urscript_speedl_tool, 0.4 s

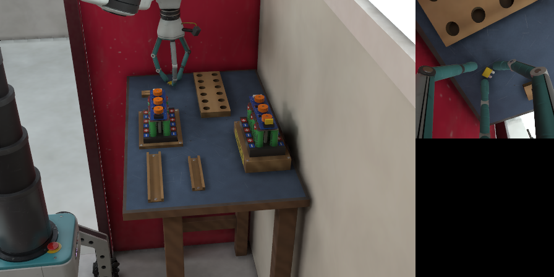R -114 788 1554, 0 100 0, -75 0 -66, 31, tips 0 -22 200, 19 11 200, -19 11 200. Camera 804, 0 55 84, 100 1 0

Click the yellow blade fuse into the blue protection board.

speedl(in_tool([0.000, 0.000, 0.000, 0.00, 0.00, 0.00]), a=5)
rq_move(234)
set_thumb([0.000, 0.018, 0.000])
set_index([-0.018, -0.010, 0.000])
set_middle([0.016, -0.008, 0.000])
